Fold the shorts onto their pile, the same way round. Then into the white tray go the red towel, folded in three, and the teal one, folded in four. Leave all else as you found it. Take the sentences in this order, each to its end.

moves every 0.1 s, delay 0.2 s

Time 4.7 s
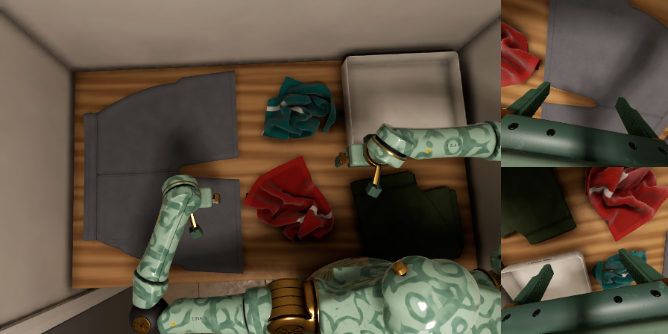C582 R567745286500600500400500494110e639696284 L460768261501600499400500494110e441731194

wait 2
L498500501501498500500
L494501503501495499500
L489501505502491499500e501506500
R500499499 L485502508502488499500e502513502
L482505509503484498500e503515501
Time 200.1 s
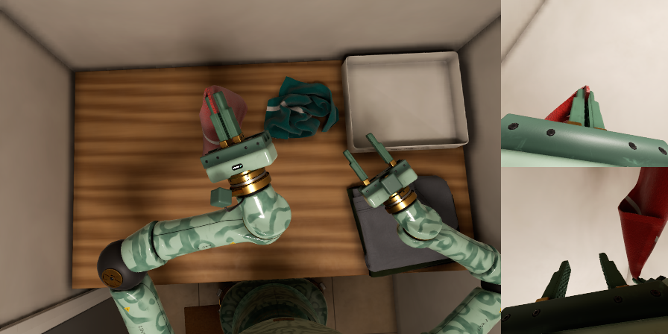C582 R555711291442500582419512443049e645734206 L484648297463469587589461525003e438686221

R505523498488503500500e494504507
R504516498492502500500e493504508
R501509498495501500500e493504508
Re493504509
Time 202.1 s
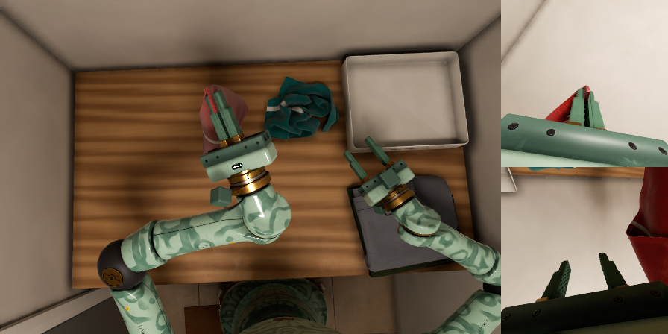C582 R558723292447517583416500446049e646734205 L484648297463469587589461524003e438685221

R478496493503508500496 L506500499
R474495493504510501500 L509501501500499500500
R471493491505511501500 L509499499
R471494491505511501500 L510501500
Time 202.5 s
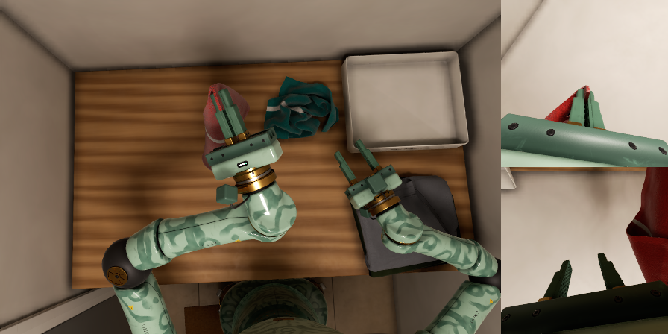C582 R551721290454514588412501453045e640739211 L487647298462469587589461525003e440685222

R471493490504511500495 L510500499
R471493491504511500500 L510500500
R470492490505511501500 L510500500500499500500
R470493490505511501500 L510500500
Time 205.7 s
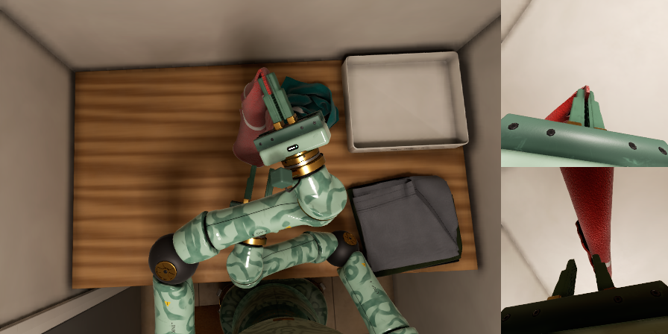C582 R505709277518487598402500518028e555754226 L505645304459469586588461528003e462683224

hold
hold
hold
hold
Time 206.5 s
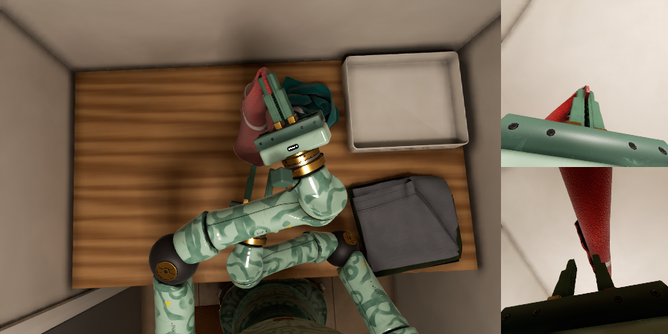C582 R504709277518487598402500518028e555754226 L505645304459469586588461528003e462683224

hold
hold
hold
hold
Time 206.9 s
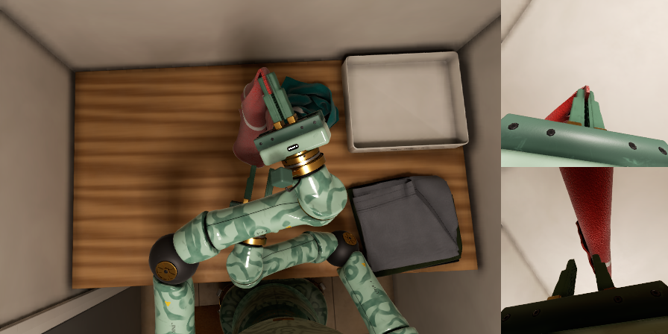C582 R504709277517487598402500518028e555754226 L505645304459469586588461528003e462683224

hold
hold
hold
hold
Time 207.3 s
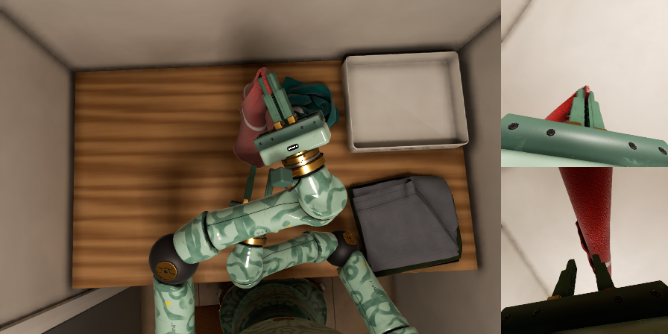C582 R504709277517487598402500518028e555754226 L505645304459469586588461528003e462683224

hold
hold
hold
R499501498
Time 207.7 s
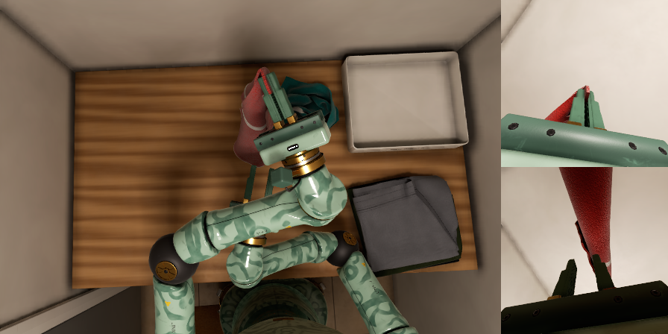C582 R504709277517487598402500518028e555754226 L505645304459469586588461528003e462683224

hold
hold
hold
hold
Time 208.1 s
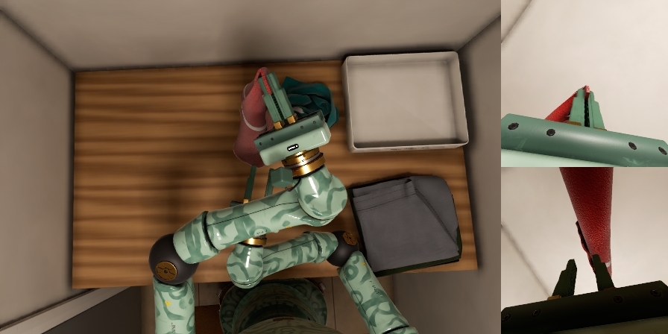C582 R505709277518487598402500518028e555754226 L505645304459469586588461528003e463683224

hold
hold
hold
hold
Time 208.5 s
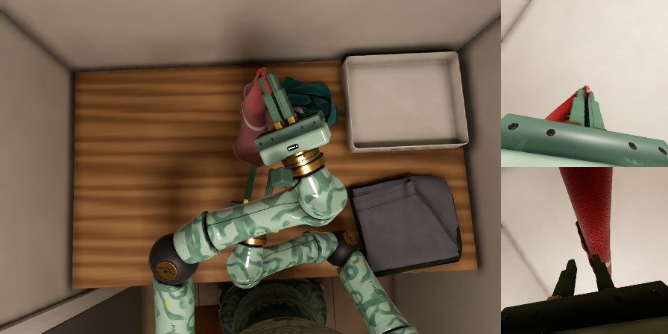C582 R505709277518487598402500518028e555754226 L505645304459469586588461528003e463683224

hold
hold
hold
hold
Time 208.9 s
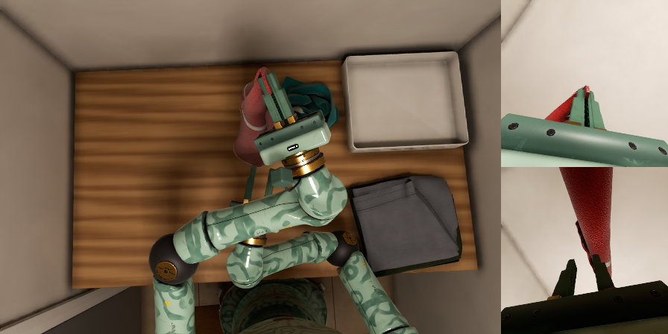C582 R504710277517487598402500517028e555754226 L505645304459469586588461528003e462683224

hold
hold
hold
hold
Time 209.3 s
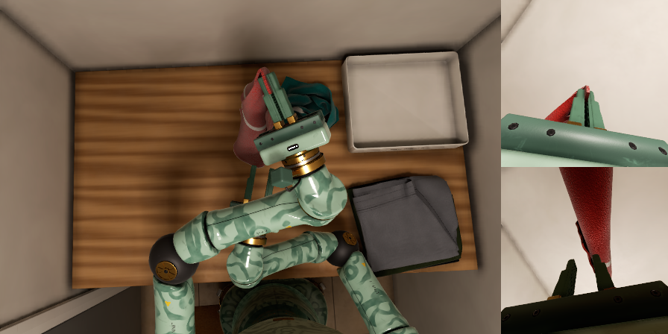C582 R505709277518487598402500518028e555754226 L505645304459469586588461528003e463683224

hold
hold
hold
hold
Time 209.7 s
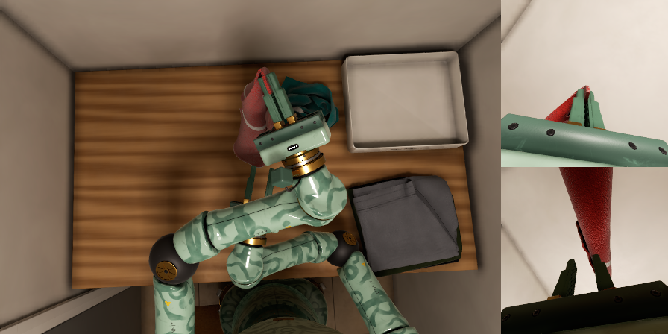C582 R505709277517487598402500518028e555754226 L505645304459469586588461528003e463683224

hold
hold
hold
hold
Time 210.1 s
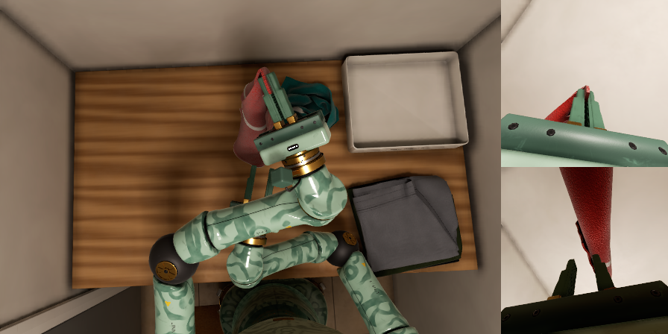C582 R504710277517487598402500517028e555754226 L505645304459469586588461528003e462683224

hold
hold
hold
hold
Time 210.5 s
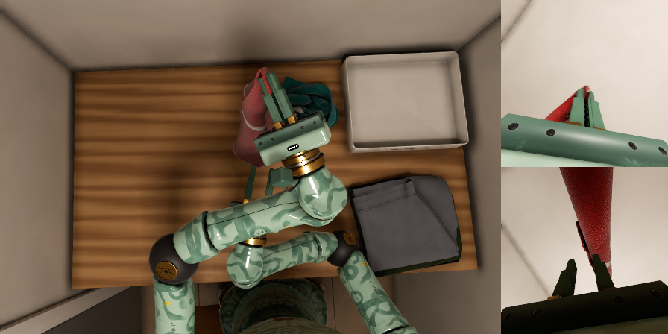C582 R504709277517487598402500518028e555754226 L505645304459469586588461528003e463683224

hold
hold
hold
hold
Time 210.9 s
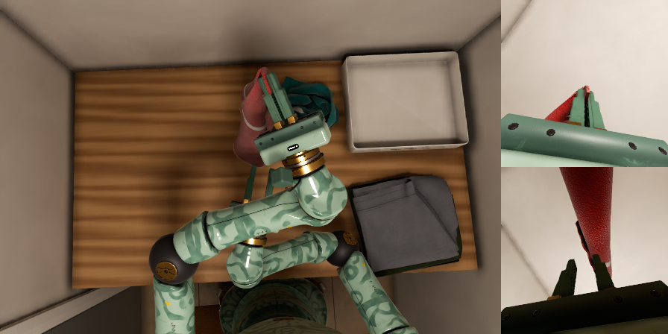C582 R504710277517487598402500517028e555754226 L505645304459469586588461528003e462683224

hold
hold
hold
hold
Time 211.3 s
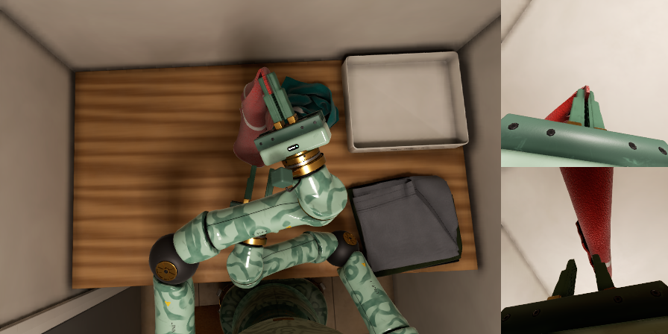C582 R504710277517487598402500517028e555754226 L505645304459469586588461528003e463683224

hold
hold
hold
hold
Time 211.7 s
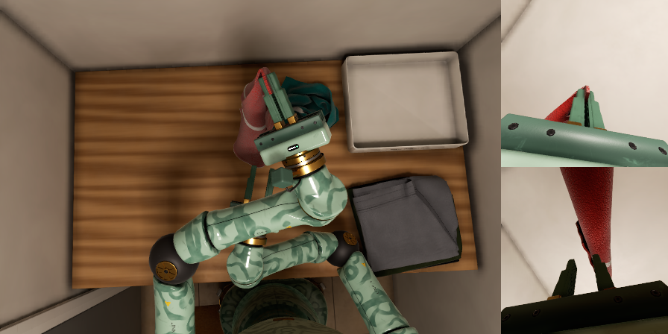C582 R504710277517487598402500517028e555754226 L505645304459469586588461528003e462683224

hold
hold
hold
hold
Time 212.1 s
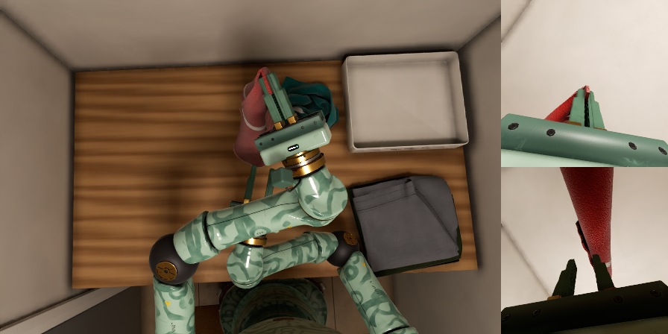C582 R504710277517487598402500517028e555754226 L505645304459469586588461528003e462683224

hold
hold
hold
hold
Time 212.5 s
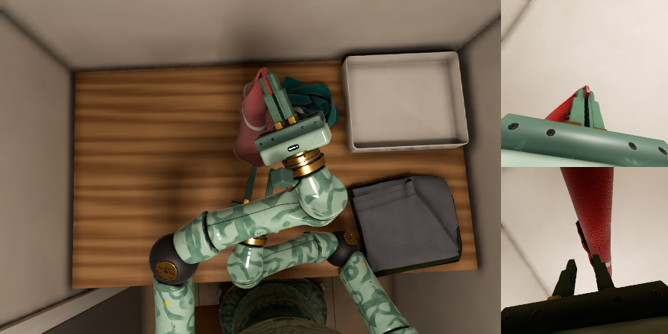C582 R504710277517487598402500517028e555754226 L505645304459469586588461528003e463683224

hold
hold
hold
hold
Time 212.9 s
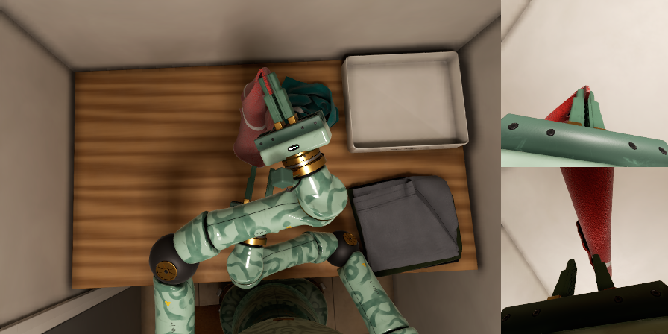C582 R504710277517487598402500517028e555754226 L505645304459469586588461528003e462683224

hold
hold
hold
hold
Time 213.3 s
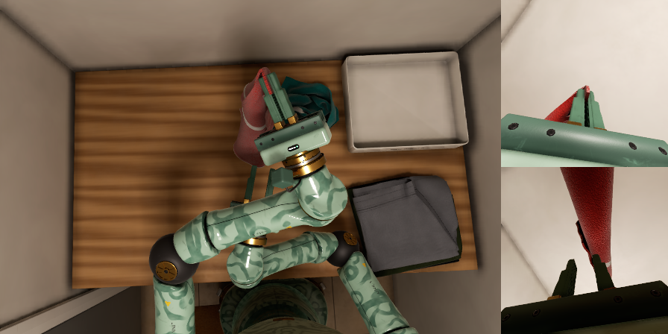C582 R504709277517487598402500517028e555754226 L505645304459469586588461528003e463683224

hold
hold
hold
hold
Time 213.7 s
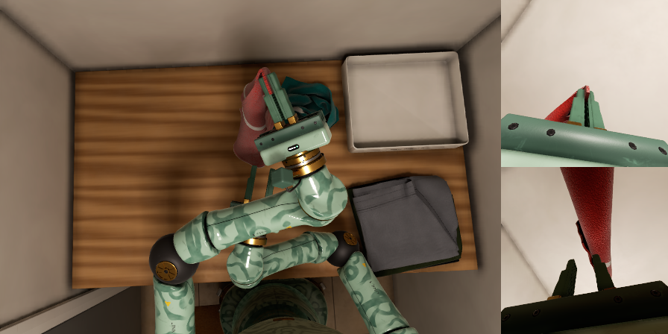C582 R504709277517487598402500518028e555754226 L505645304459469586588461528003e463683224

R500500502
R502499505
R505500512
R505499515e518488513
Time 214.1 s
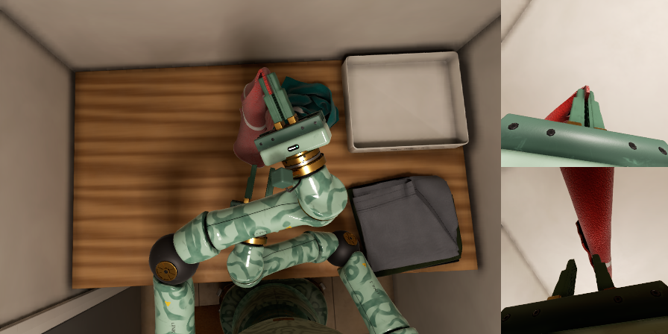C582 R505709278517487598402500517028e555754226 L505645304459469586588461528003e463683224

R505499518e518486514
R504498517e517486512 Le507502501
R503499517
R502498516
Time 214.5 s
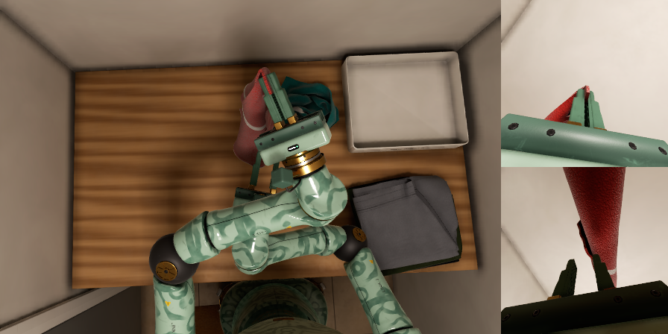C582 R508709285518487598402500518028e560751230 L505645304459469586588461528003e463683224

R501499514
R500498509
hold
R498500498
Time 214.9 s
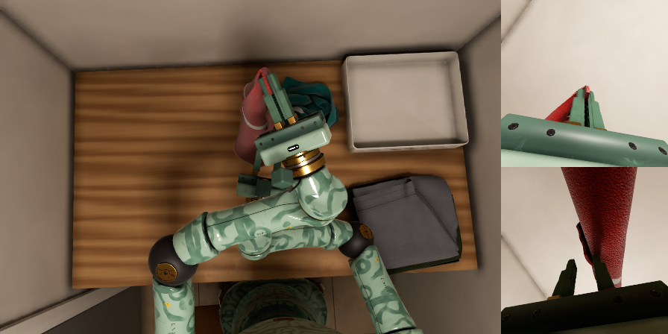C582 R509708293518486598402500518028e563748232 L505645304459469586588461528003e462682224

hold
hold
hold
hold
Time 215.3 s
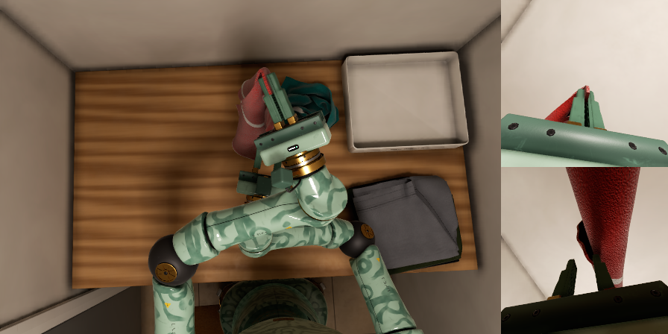C582 R509708293518487598402500518028e563747232 L505645304459469586588461528003e462682224

hold
hold
hold
hold
